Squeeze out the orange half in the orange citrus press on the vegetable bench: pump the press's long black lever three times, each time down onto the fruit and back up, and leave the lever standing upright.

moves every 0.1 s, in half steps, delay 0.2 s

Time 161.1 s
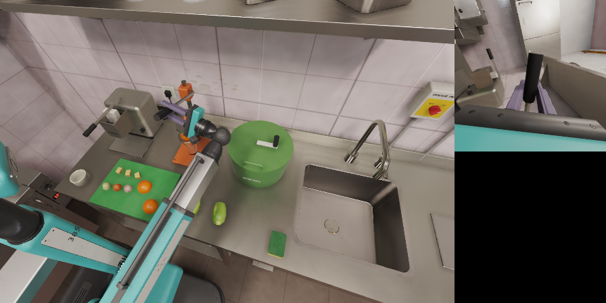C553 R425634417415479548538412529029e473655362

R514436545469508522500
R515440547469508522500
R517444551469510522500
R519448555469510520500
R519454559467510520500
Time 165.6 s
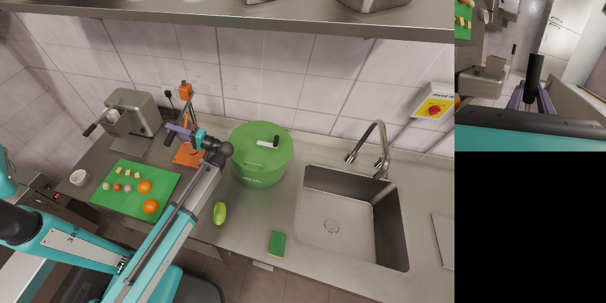C553 R423665412409480535513403481029e474681366

R502456500477502511500
R502430500469502516500
R504420506467502522500
R505420510469502524500
R507420516469504524500
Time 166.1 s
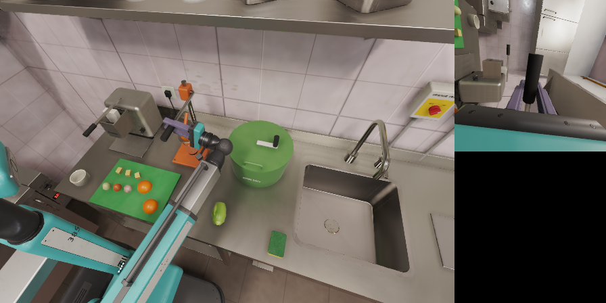C553 R423654412410481540521402501029e473671363

R509422521469504524500
R511424527469506524500
R512428531469506524500
R514430537469506524500
R514432541469506524500
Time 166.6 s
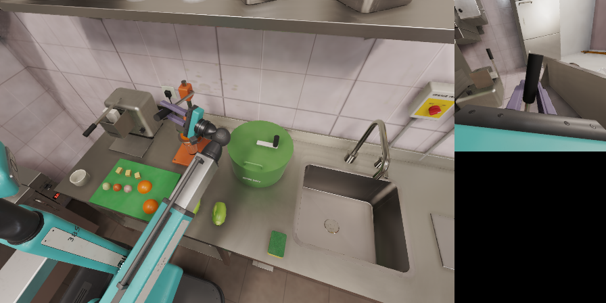C553 R425635417415479548538412529029e472655362

R516436545469508522500
R517440549469508522500
R519444553469510522500
R519448557469510522500
R521452561467510520500
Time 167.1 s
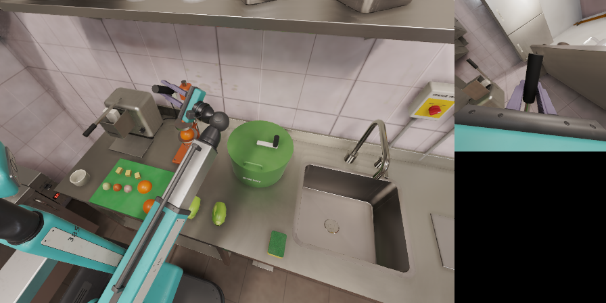C553 R429618428421481558553432551029e473640367

R520458565467510520500
R522462567467512518500
R522468569467512518500
R524474571467512516500
R524480571467512516500
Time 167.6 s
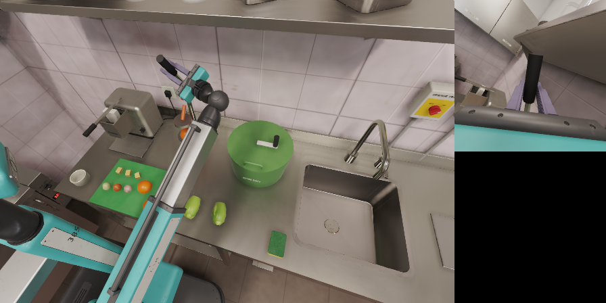C553 R435607443427489567565459564029e475625376

R522486567469512514500
R519492557473512511500
R516496543479510509500
R510500529488508505500
R500504504500504500500
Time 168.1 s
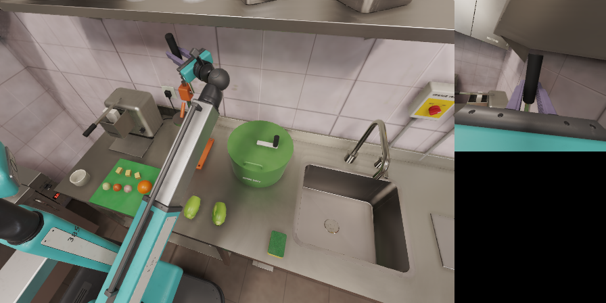C553 R440603458432499573572483567029e477614387

R491508477512502495500
R483514453525498491500
R477520437533494486500
R474526430535492484500
R474532430535490482500
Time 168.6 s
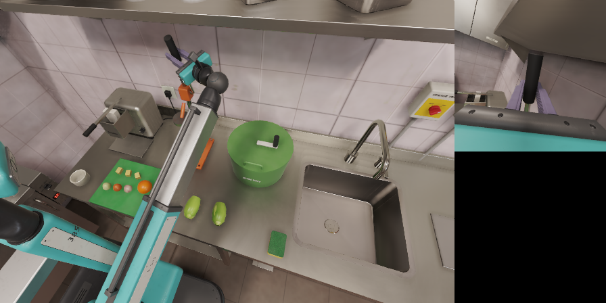C553 R437604451432493573572472564029e474620380

R474538432533488480500
R476542435533488480500
R477546439533490480500
R479552441533490478500
R479556445533490476500
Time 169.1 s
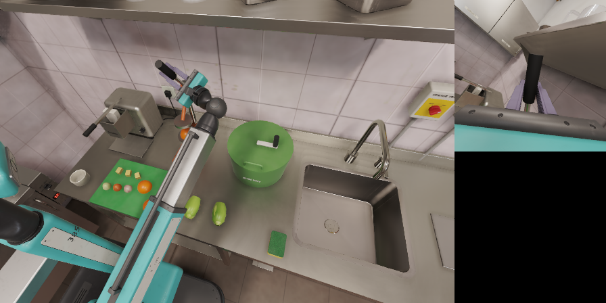C553 R431613434426480564562444554029e472635369

R481558449533492476500
R483562453533492476500
R484566457533494476500
R486570463531494476500
R488572467531496476500
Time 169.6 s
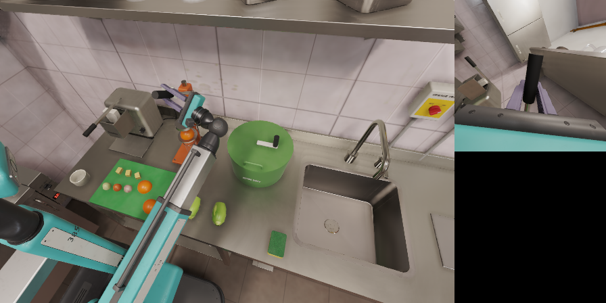C553 R427627421419475553549420536029e471651363

R490574471531496474500
R491576475533496474500
R493578482533496474500
R495578486531498474500
R498580492531500474500
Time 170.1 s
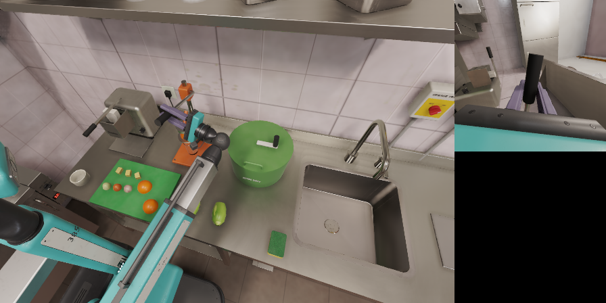C553 R424645413413475543532406510029e472667362

R500578496531500476500
R502570500529502478500
R504560504525502479500
R504544504519502483500
R504530504513502489500
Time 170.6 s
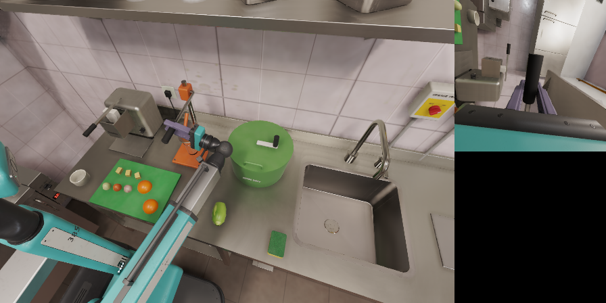C553 R423663411409479537517403484029e474680365

R504520504
hold
hold
R502502502498502498500
R502484502490502503500
R502456500479502511500
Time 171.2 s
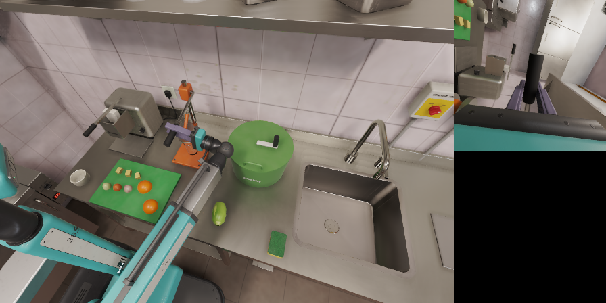C553 R423665412409480536514403482029e474681365

R504430502469502516500
R506420506467502520500
R507420510469502524500
R509422517470504526500
R509422523469504524500
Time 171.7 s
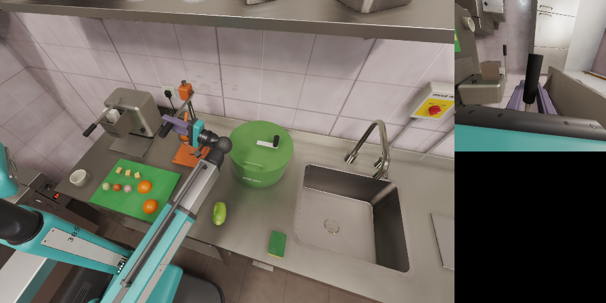C553 R423649412411480541525403507029e473668362

R510424529469504524500
R512426533469506524500
R514430539469508524500
R516432543469508524500
R517436547469508524500
